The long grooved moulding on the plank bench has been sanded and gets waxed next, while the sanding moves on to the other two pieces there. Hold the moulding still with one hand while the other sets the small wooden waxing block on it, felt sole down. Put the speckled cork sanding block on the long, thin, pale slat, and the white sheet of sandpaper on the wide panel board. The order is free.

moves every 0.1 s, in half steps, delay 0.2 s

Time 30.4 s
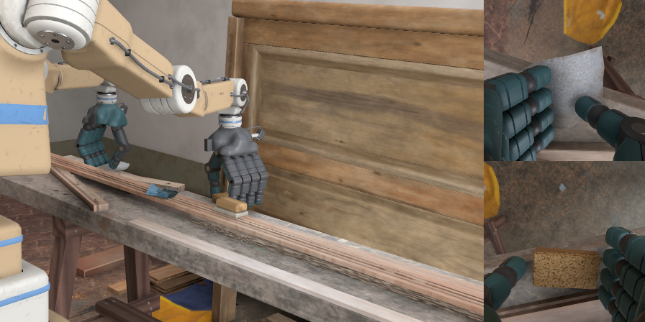C513 R498617659506600499563496423097t500437680i543560683m514560683r486560683l457560683e463542582 L403618735500600500594500466027t500527679i543474683m514474683r486474683l457474683e362544662

Rt500504500i500495500m500495500r500495500l500495500 Lt500500501i500500501m500500501r500500501l500500501
Rt500505500 Lt500495499i500503500m500503500r500503500l500503500
Ri500495500m500495500r500495500l500495500 Lt500489497i500505499m500505499r500505499l500505499
Rt500505500i500495500m500495500r500495500l500495500 Lt500486496i500506499m500506499r500506499l500506499
Rt500505500i500495500m500495500r500495500l500495500 Li500506499m500506499r500506499l500506499
Rt500505500i500495500m500495500r500495500l500495500 Lt500490497i500505499m500505499r500505499l500505499
Rt500500501i500495500m500501500r500495500l500495500 Lt500492498i500505499m500505499r500505499l500505499
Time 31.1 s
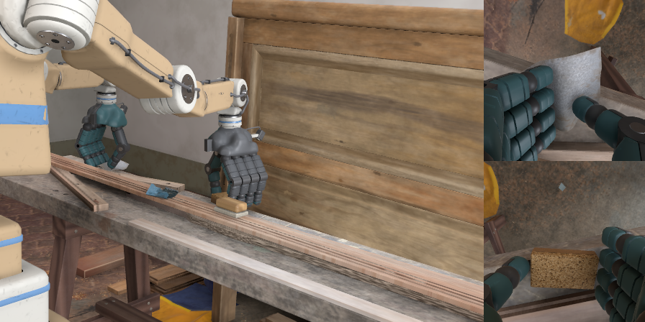C513 R498617659506600499563495423088t500441680i543555683m514555683r486555683l457555683e463542583 L402619735500600500594500466019t500522678i543477682m514477682r486477682l457477682e362544662

Rt500499500i500495500m500501500r500495500l500495500
Ri500495500r500495500l500495500 Lt500495499i500504500m500504500r500504500l500504500
Ri500495500r500495500l500495500 Lt500495499i500504500m500504500r500504500l500504500
Ri500495500r500495500l500495500
Rt500500499i500495500r500495500l500495500 Lt500495499i500504500m500504500r500504500l500504500
hold
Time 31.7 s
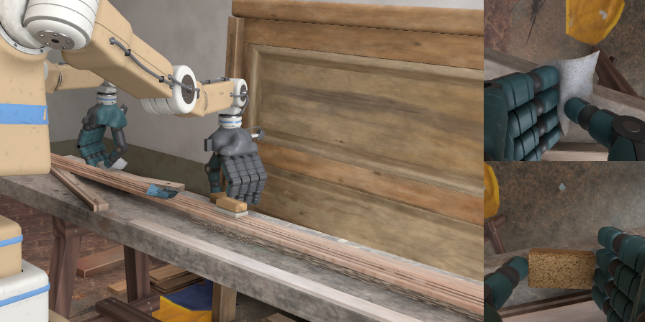C513 R498617659506600499563496423084t500440680i543550684m514550684r486550684l457550684e463542582 L402619735499600501594501466004t500513676i543483682m514483682r486483682l457483682e362544662

Ri500495500r500495500l500495500 Lt500495499i500503500m500503500r500503500l500503500
Rt500501501i500495500r500495500l500495500 Lt500495498i500503499m500503499r500503499l500503499
Rt500501501 Lt500494498i500504499m500504499r500504499l500504499
Ri500495500r500495500l500495500
Rt500501500
Ri500495500r500495500l500495500
Rt500501500
Rt500505501i500498500m500498500r500498500l500498500
Rt500512500i500496499m500496499r500496499l500496499
Rt500518499i500493499m500493499r500493499l500493499
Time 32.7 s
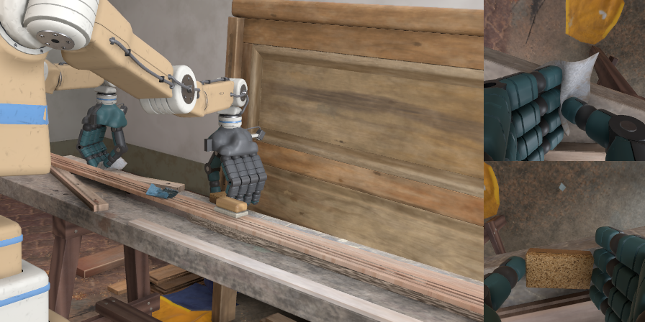C513 R498617659506600499563496423083t500439680i543547684m514547684r486547684l457547684e463542582 L402619735499600501594501466000t500510676i543487681m514487681r486487681l457487681e362544662

Rt500518499
Rt500518499i500492499m500492499r500492499l500492499
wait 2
L499500491t500497499i500501500m500501500r500501500l500501500
L500502488t500501501i500500501m500500501r500500501l500500501
L499502487t500503502i500499501m500499501r500499501l500499501
L497500488t500504502i500499501m500499501r500499501l500499501
Lt500504502i500499501m500499501r500499501l500499501
Lt500504502
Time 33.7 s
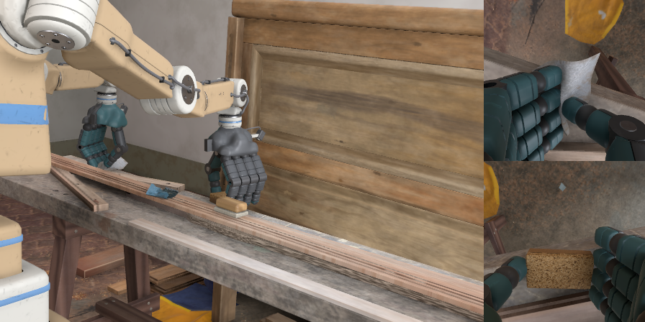C513 R498617659505600499563496423081t500440680i543547683m514547683r486547683l457547683e463542582 L403619735500600500594500466000t500511676i543487682m514487682r486487682l457487682e361544662

Lt500504502i500499501m500499501r500499501l500499501
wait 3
L497502490
L497500490
L497498490
hold
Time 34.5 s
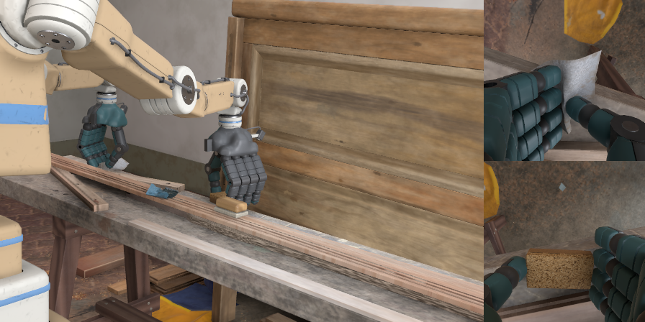C513 R498617659506600499563496423081t500440680i543547683m514547683r486547683l457547683e463542582 L403618735500600500594500466004t500516679i543486683m514486683r486486683l457486683e361544662

L495498491
hold
hold
L497496490
L497494490
Lt500499500
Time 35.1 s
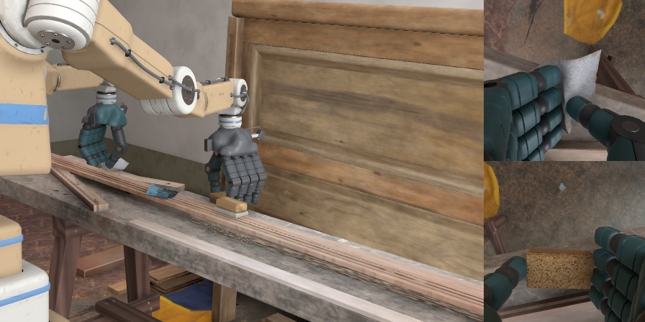C513 R498617659506600499563496423081t500440680i543547683m514547683r486547683l457547683e463542582 L403618734500600500594500466005t500516679i543485683m514485683r486485683l457485683e361545661

R497494490 L496494493
Lt500499500
L499494494
L499494494
Li500501500r500501500l500501500
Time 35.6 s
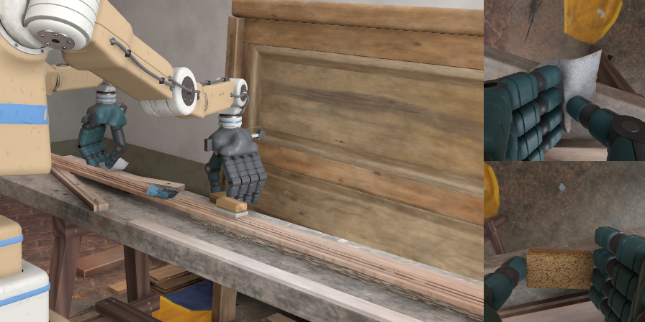C513 R498617659506600499563496423081t500440680i543547683m514547683r486547683l457547683e463542582 L402618734500600500594500466006t500517679i543485683m514485683r486485683l457485683e360546661

Lm500501500
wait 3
L498494492
hold
L498494492
L498494492
hold
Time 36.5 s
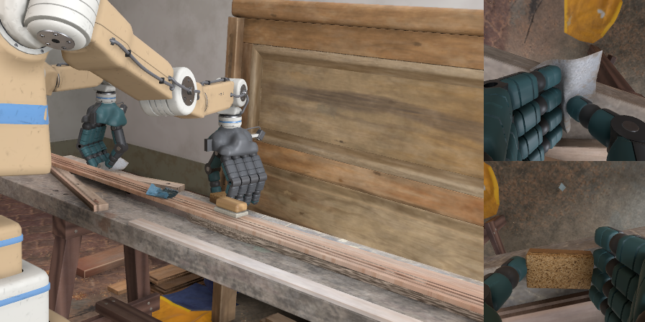C513 R498617659506600499563496423081t500440680i543547683m514547683r486547683l457547683e463542582 L402618734500600500594500466005t500517679i543486683m514486683r486486683l457486683e360546661

hold
R497476490 L498480492
R497456490 L497464488
R496440489 L494454478
R493434488 L489454469t500499500
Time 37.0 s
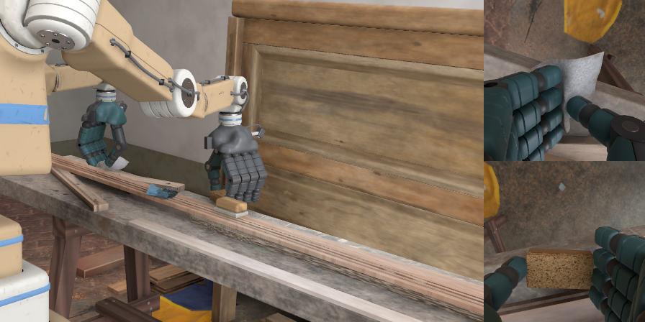C513 R498614659506600499563496423081t500440680i543547683m514547683r486547683l457547683e463543582 L402616733500600500594500466005t500517679i543486683m514486683r486486683l457486683e359546661

R491442489 L489458469
R494456490500500500500 L491466473t500499500
R498476492 L496482481
R499490494 L498492492t500498501i500504500m500504500r500504500l500504500
Lt500498501
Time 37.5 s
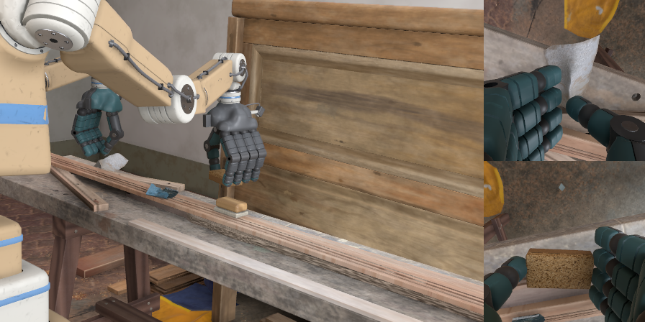C513 R497600657506600500563496423081t500440680i543547683m514547683r486547683l457547683e463546580 L400606727500600501594500466004t500516679i543486683m514486683r486486683l457486683e352552660

Lt500497501i500504500m500504500r500504500l500504500
R499496494 Lt500496500i500504500m500504500r500504500l500504500
Lt500499500i500500501m500500501r500500501l500500501
L500496496t500497499i500501500m500501500r500501500l500501500
Li500501499m500501499r500501499l500501499
hold
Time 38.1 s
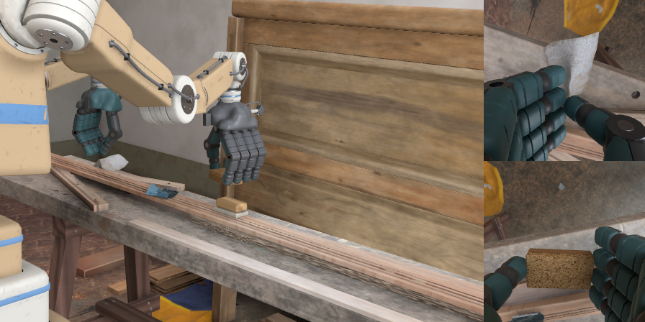C513 R497600657506600499563496423081t500440680i543547683m514547683r486547683l457547683e463546580 L400606727500600500594500466000t500512680i543491684m514491684r486491684l457491684e351552660

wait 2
R509480488506498499500 L501496497t500501500i500498501m500498501r500498501l500498501
R522464478512494497500 L503496501t500511501i500488501m500490501r500490501l500488501
R539456456519492496500 L503494501t500521501i500481501m500476501r500476501l500481501
R551454437521494497500 L503494501t500527501i500475500m500480500r500480500l500475500
R560460421520494498500 L505496501t500522500i500481500m500485500r500485500l500481500
R560466413518494499500 L505496501502502499500i500488500m500488500r500488500l500488500
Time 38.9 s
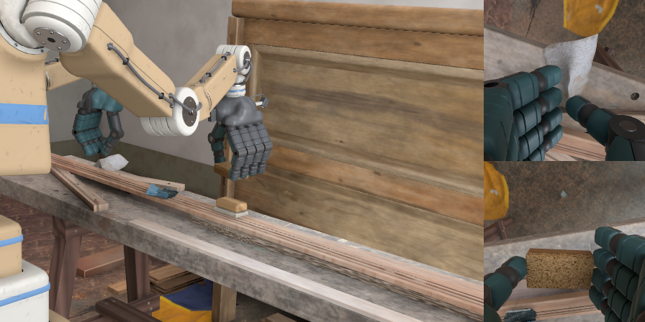C513 R502594652508599508566501425081t500440680i543547683m514547683r486547683l457547683e466554573 L401606728500600500594500466010t500518680i543482684m514482684r486482684l457482684e352552660

R557476408515494498500 L504496502
R553480404511494498500 L504496502
R545484399507492500500 L504496502500500500500
R540488398505492501500 L503498501
R534492396504492502500 L503496501
